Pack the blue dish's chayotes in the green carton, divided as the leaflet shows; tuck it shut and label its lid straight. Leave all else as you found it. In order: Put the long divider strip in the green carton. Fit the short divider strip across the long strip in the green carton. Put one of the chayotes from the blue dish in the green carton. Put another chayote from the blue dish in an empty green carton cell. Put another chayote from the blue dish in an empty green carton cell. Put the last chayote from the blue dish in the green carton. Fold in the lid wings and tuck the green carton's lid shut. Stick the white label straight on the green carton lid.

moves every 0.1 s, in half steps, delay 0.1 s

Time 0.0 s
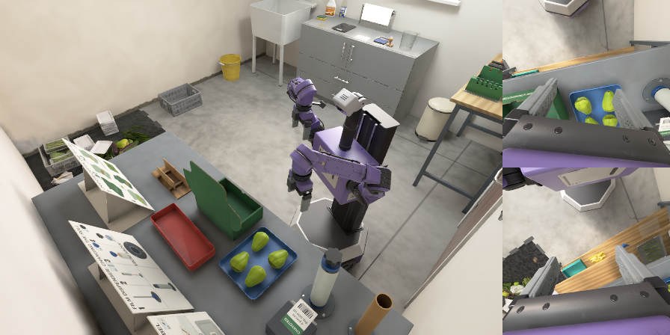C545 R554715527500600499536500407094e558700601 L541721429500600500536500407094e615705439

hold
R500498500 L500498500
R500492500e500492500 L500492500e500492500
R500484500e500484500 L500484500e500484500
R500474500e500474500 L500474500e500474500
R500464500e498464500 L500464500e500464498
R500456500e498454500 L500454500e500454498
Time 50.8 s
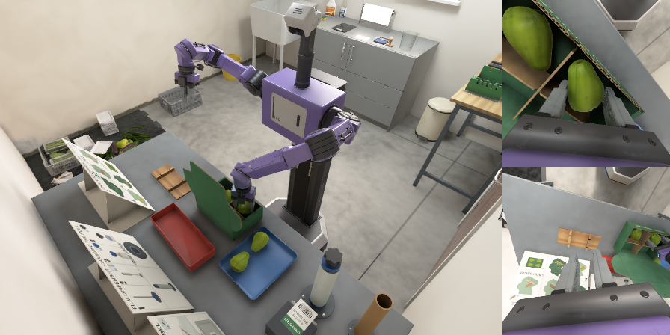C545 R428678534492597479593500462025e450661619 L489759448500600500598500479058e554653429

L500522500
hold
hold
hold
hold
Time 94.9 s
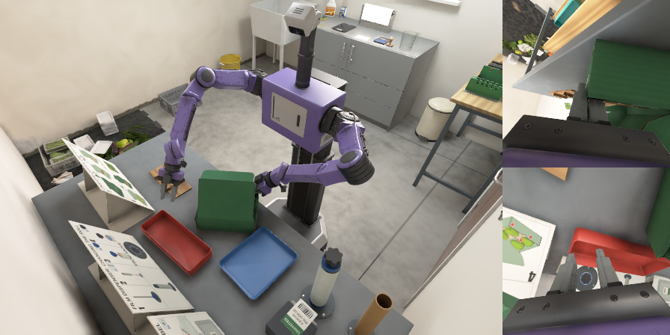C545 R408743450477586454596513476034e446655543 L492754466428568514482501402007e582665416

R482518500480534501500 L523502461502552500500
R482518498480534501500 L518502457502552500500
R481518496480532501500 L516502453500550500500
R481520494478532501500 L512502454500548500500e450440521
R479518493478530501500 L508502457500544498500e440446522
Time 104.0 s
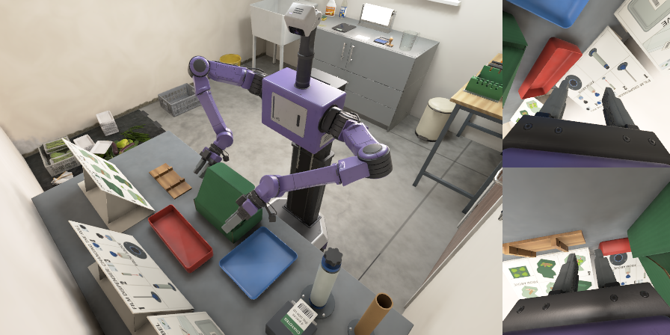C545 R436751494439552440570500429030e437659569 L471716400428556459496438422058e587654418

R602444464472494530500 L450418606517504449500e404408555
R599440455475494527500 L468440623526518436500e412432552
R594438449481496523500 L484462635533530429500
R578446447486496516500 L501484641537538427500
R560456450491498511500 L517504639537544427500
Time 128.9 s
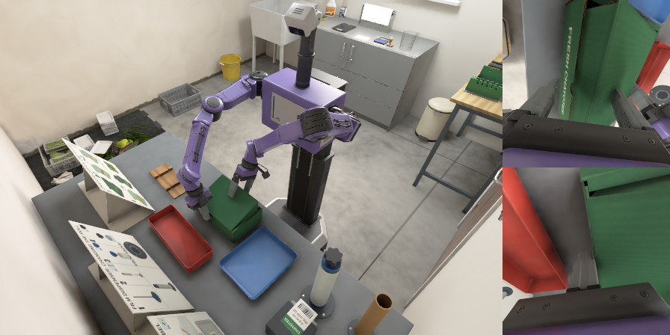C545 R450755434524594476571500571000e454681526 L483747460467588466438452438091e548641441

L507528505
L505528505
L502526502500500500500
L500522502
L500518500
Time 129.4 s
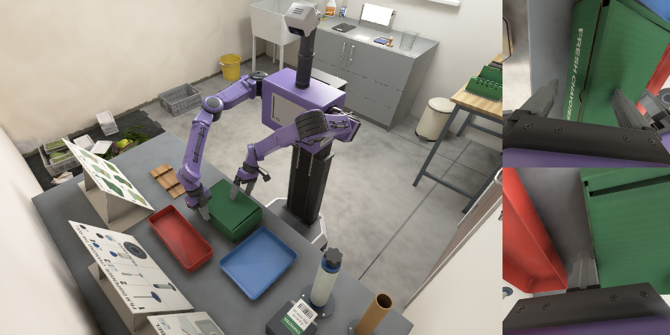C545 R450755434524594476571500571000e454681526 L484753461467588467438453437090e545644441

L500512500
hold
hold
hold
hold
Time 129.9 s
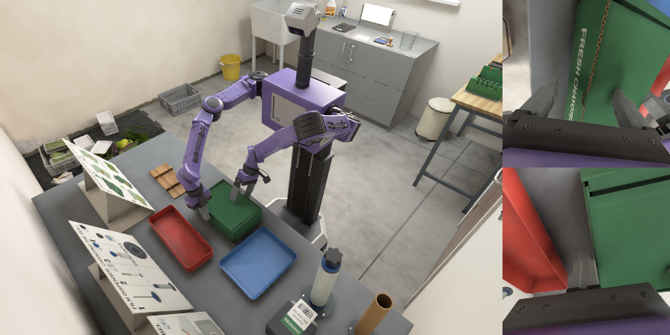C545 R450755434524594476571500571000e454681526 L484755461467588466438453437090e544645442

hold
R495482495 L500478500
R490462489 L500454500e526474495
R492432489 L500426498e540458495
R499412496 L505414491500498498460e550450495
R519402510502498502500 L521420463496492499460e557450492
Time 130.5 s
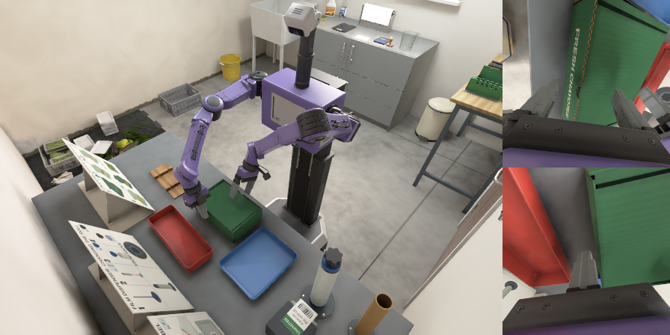C545 R449749432524594476571500571000e455679525 L484748461467588467438453437090e547642441

R537404519504500503500 L539436426491482495460e565456487
R542414513509500509500 L559454385485474494500e568464483
R538428501514500514500 L574464357479464493500e567468485
R527452494514500512500 L584470340473458494477e557472492
L589474333467452496500e542474500
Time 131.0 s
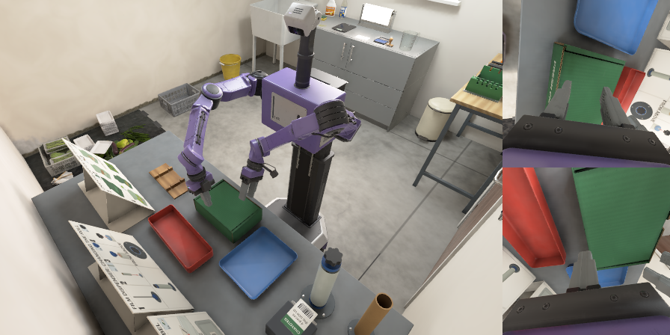C545 R455732434519596480571501571000e454667528 L493737443475586456446450433039e560633438

L590480329461446497500e521480509
L590486331454442500500e498488512
L588500331448442503500e468504514
L588514331443442508500e443522512
L586526331441446510500e430544503
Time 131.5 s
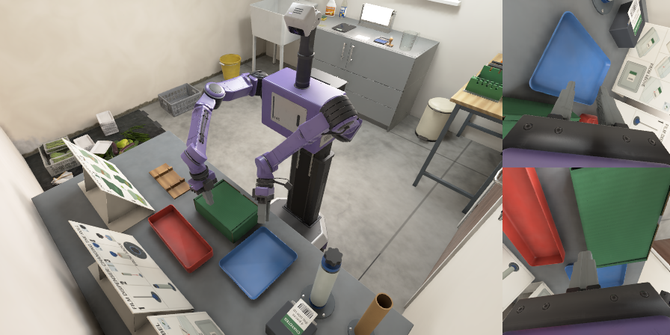C545 R456729434517597483571500571000e457665525 L510735411496570429470431433038e564630439

L584530331439452512500e427562494
L581532334439458514500e433576483
L579532338442466516500e446588473
L578532340448472515500e461596465
L576532345451478515500e477598461
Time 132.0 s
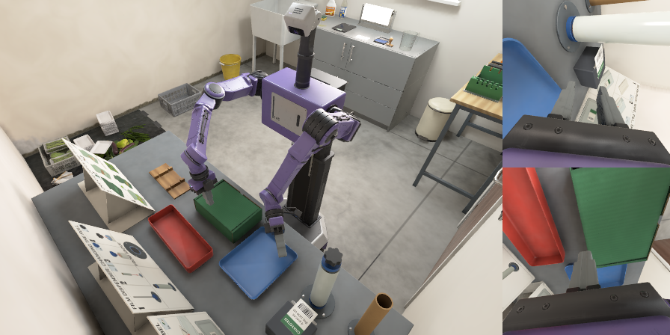C545 R456730433517597483571500571000e457665525 L526741378517540410495409459038e552641437

L566530362461484511500e489592461
L554528388469490508500e496582466
L535518427
hold
hold
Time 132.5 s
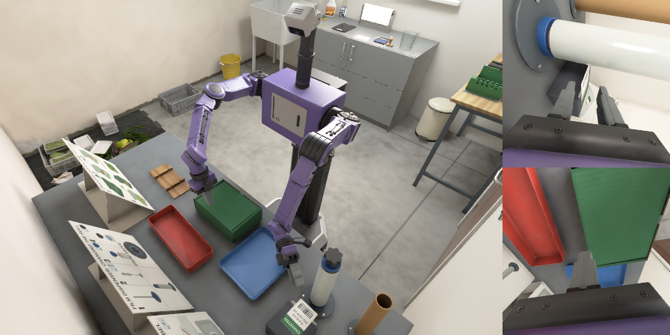C545 R456730433517597483571500571000e457665525 L537746355525520405504402480038e549658430

hold
hold
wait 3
L500500500
R502498502
hold
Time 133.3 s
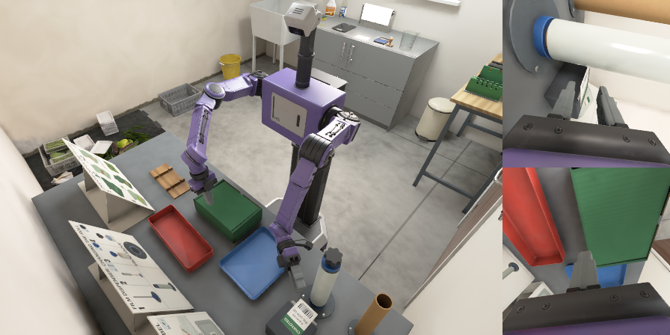C545 R456730433517597483571500571000e457665525 L537746354524519405504402481038e550659430

hold
hold
L504506483
L508512469
L511516458
L513514458
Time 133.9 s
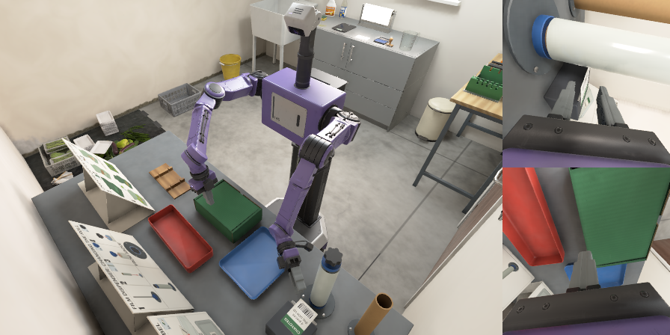C545 R457729434517597483571500571000e456665526 L538747351524519405504402481038e550661428

L511510462
L509506464
L508506467
L508506469
hold
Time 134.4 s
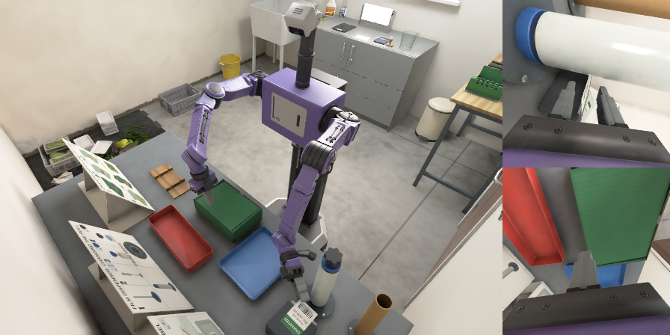C545 R457729434517597483571500571000e456665526 L540749344524519405504402481038e551664427

L504502487
hold
L500500500498500500462
L500500500
hold
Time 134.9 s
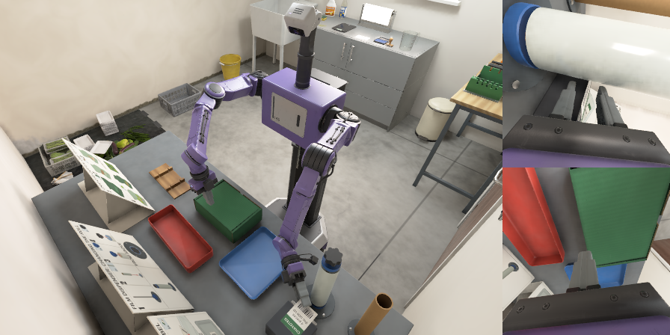C545 R457729434517597483571500571000e456665526 L541750341524519405504402481022e552666426

hold
hold
hold
L500500500e520502487
Le545504474
Le568510463
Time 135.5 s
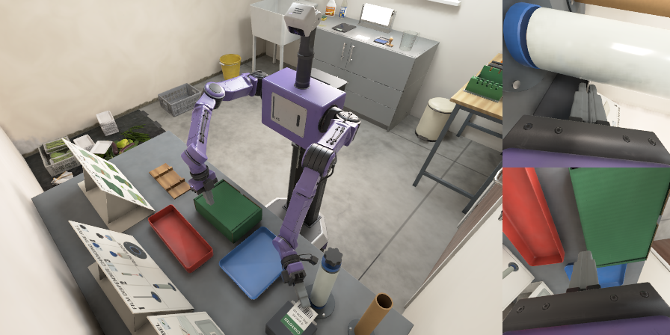C545 R457729434517597483570500571000e456665526 L541750341524519405504402482004e554666425

R500500500 L500500500e581518459
Le586526460
L498500500500500500500e586534464
L500498502e579532471
L507482507
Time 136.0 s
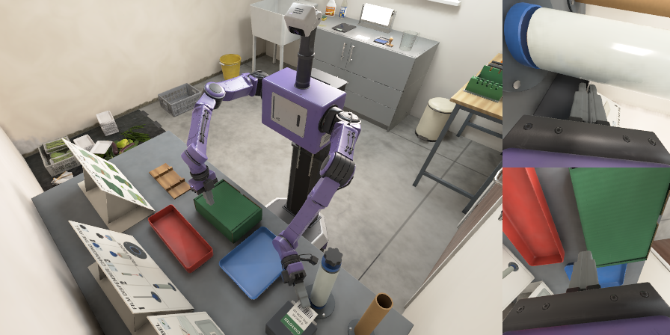C545 R457729433517597483570500571000e456665526 L541750341524519405505402482004e567670418

L512464515
L509440521
L498422529
L475426552
L450442581e491458511
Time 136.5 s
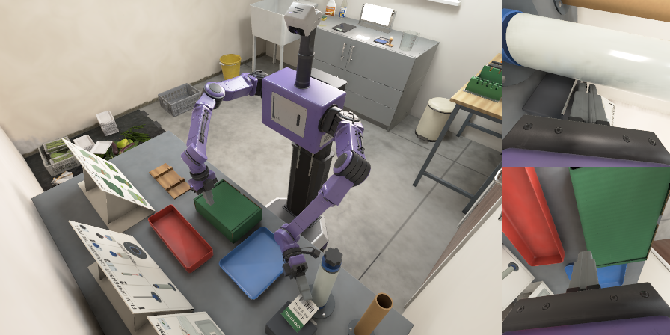C545 R457729434517597483571500571000e456665526 L541741345524519405505402482004e577666416

L428456611e468470514
L415462630e448476519
L410464641e431476525
L409468647e416476533
L409472647502500498500e409478540
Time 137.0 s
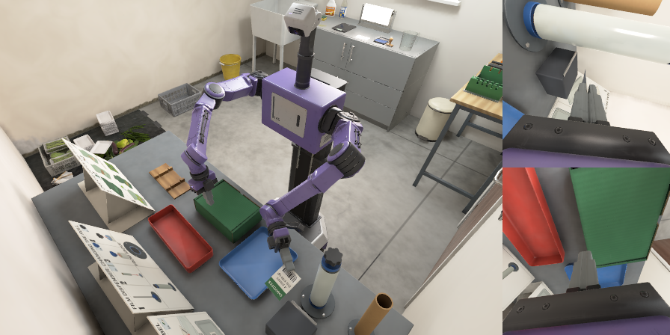C545 R456730434517597483571500571000e457665526 L527732367524519405505402481004e572659419

L409474649505500493500e404478549
L407476650510500487500e399478560
L405480650514500482500e398480568
L405484650519500475500e401486574
L403486648522502471500e406492579
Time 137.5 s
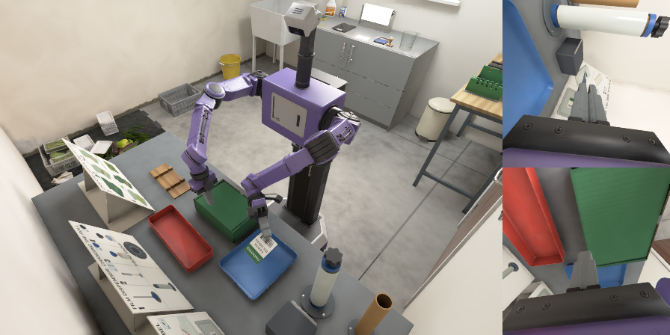C545 R456729433517597483570500571000e457665525 L509727395525522406498403476004e553655428

L403490648526502468500e410500583
L403490648530504466500e417504586
L403492648530506466500e421510589
L403492648528506468500e426518593
L403494648527506472500e427528601
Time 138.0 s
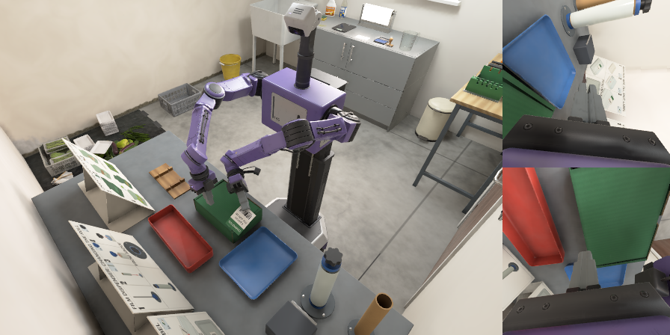C545 R456730434517597483571500571000e456665525 L490725424529533410477411460004e536654445

L406496646523506475500e433534606
L418502628520506481500e445536598
L435506603514504486500e457538584
L458506566
L478506533
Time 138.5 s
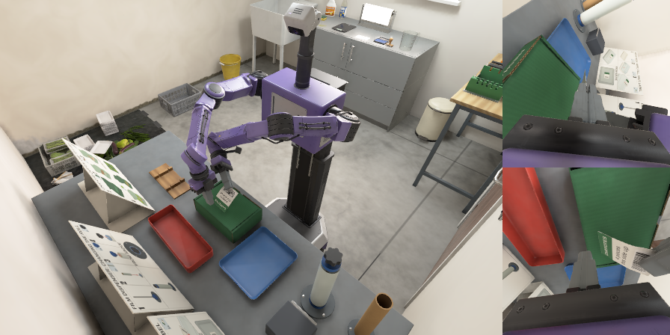C545 R456729434517597483571500571000e457665526 L474725449532540414463422450004e524660464

hold
hold
hold
hold
L501514490499500490500e497520496
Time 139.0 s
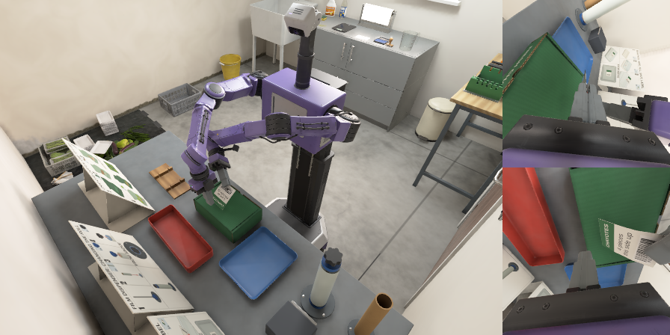C545 R457730433517597483570500571000e456665526 L472725452532541414462423449004e522663468

L504528481495500480500e492546497
L508540483495500480500e491554495
R502504502502500502500 L509546493496500486500e496548497
R514522512507500507500 L513546506e497538496
R527542525514498512500 L516546516
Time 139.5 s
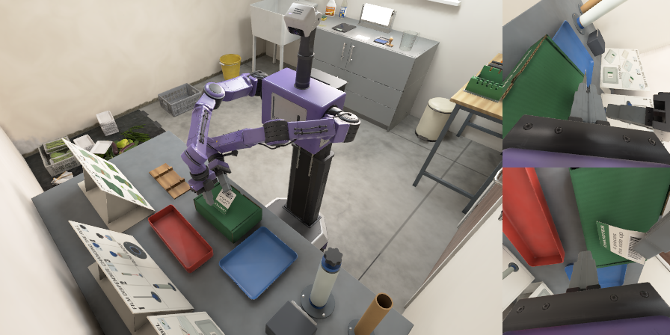C545 R456730434517597483571500571000e456665526 L473731449536536414455426450004e521669467

R541560535519498520500 L519544520
R546568540521500521500 L519544518
R543570539521500521500 L518544516e496528503
R537566535519500520500 L516542514e500528498
R527554525514500514500e514514484 L512530511
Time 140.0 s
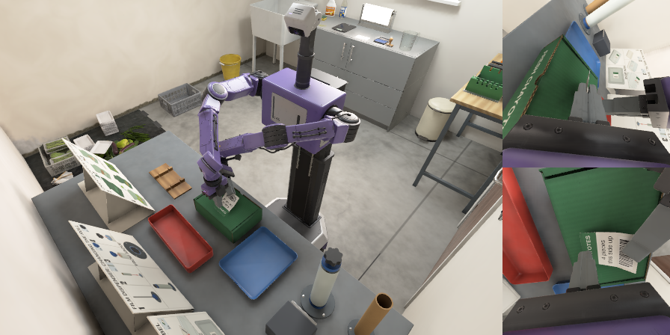C545 R464741440505600496570500571000e459663524 L477740453536535414455426451004e520675468

R516542514e509514489
R509534507
R503526504 L500502502
R500516502
hold
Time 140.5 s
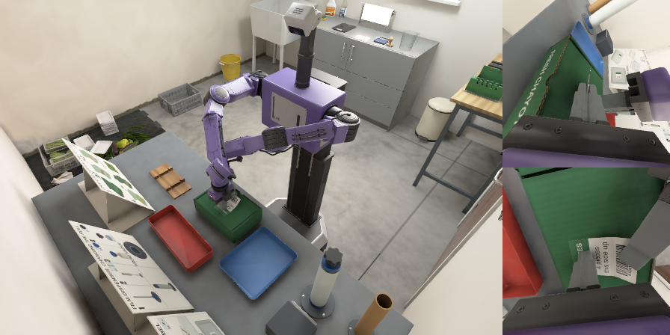C545 R467749442500600500570500571000e461666521 L478743454536536414455426451004e520678468

hold
hold
hold
L498500500500500500510
L498500500500500500509
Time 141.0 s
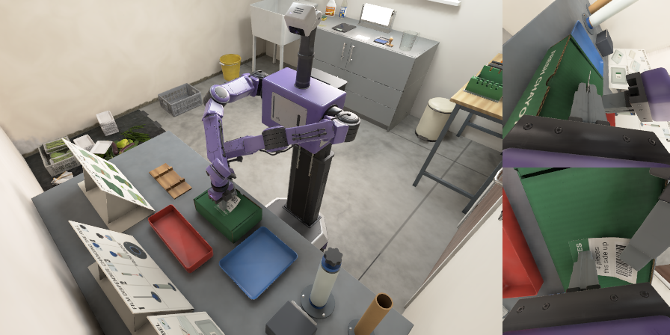C545 R467749442500600500570500571000e461666521 L478743454536536414455426451004e520678468

hold
hold
L507496505
L520488517e502476498
L534480528e505462493
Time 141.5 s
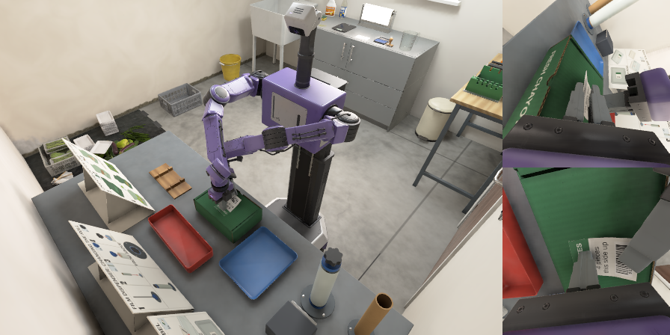C545 R467749443500600500570500571000e461666521 L478743454536536414455426451013e520678468

L543474535e505454495
L559468533500506500500e509438491
L580462524500514498500e518418481
R500500500 L601456517500524498540
R500488500 L618450510500528498540
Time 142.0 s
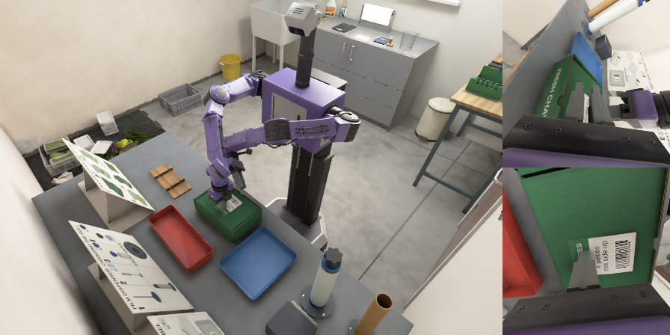C545 R467749443500600500570500571000e461666521 L489737460531536412453425453014e521668466

R510482511 L618450508500530500540
R528484529 L606456506500526500516
R535496538 L579466506500520500500
R530514530 L549480504e519470487
R514522516 Le507490495
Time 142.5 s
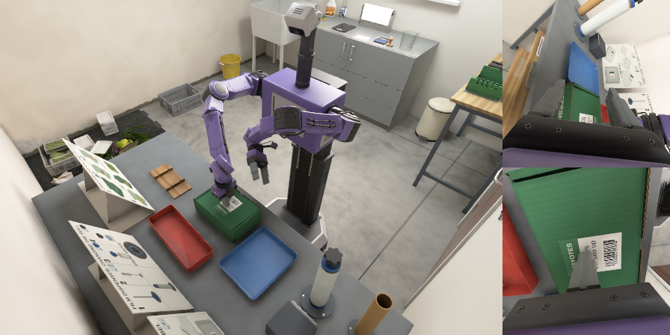C545 R471748447500600500570500571000e460661524 L509728462513536408445425463070e529650459

R503520506 L506498499500500498500
hold
L500500500
R500500502
R503488504 L500500500
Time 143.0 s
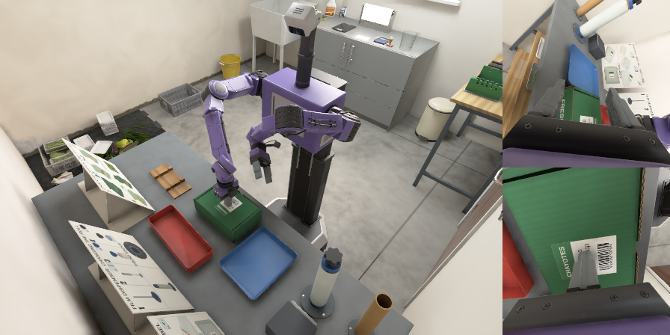C545 R472749447500600500570500571000e459662524 L510728462514536408444426463070e529649459

R514482514
R531484532e490474517
R537496537e490478517
R530514530e491494511
R514520516
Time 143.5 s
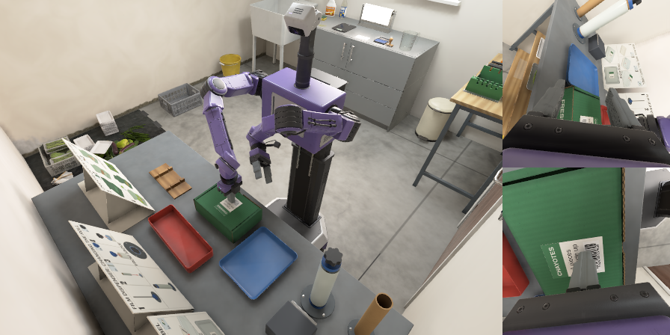C545 R476747452500600500570500571000e458658526 L510728462514536408444426463070e529649459

R505520505
hold
hold
hold
R500484500
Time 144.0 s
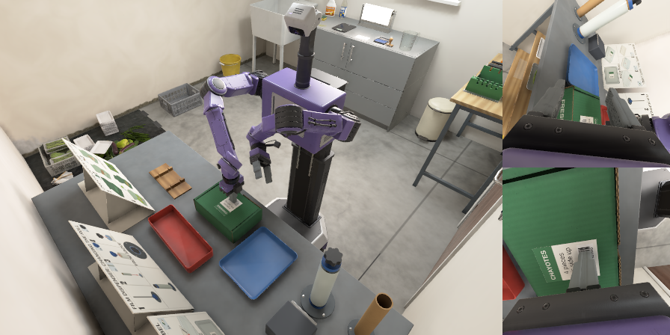C545 R477749453500600500570500571000e458659526 L510728462514536408444426463070e530649459

R496460501500500500540 L500500498500500500524
R486422500500500500540 L500500500
R474392499500500500540
R460368499500500500540e493448535
R451356498500500500540e493450537
